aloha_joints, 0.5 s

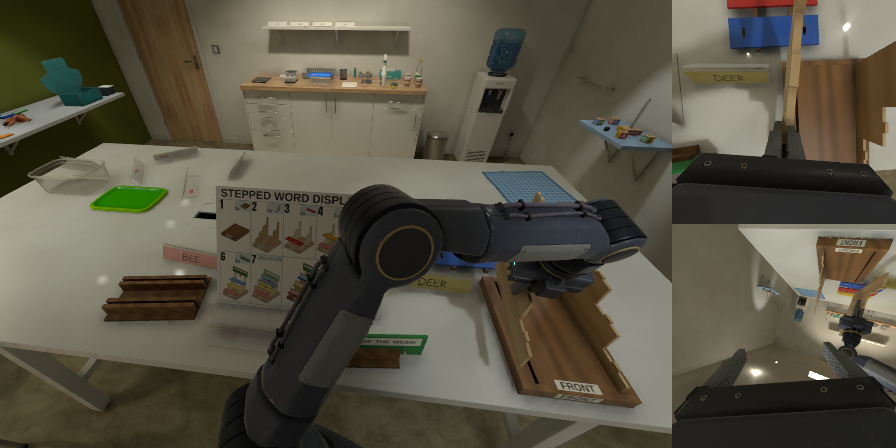R joints 51 -43 -20 125 63 73 60, 254 -371 333, 98 13 -16, -17 92 -34, 110. L joints -37 45 0 66 -33 75 68, 544 -35 156, 27 12 -95, 39 -92 -1, 6. Torso joints 591. Base. Head 37 39. Camera 40 51 616, 61 47 -64, 61 -79 0
[-0.652, 0.794, 0.007, 1.150, -0.569, 1.307, 1.187, 0.05, 0.892, -0.750, -0.349, 2.181, 1.098, 1.273, 1.039, 1.00, 0.591, 0.000, 0.000, 0.000, 0.654, 0.689]

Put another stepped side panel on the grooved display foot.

[-0.683, 0.949, -0.030, 1.014, -0.559, 1.320, 1.327, 0.00, 0.892, -0.749, -0.350, 2.181, 1.098, 1.274, 1.038, 1.00, 0.591, 0.000, 0.000, 0.000, 0.653, 0.689]
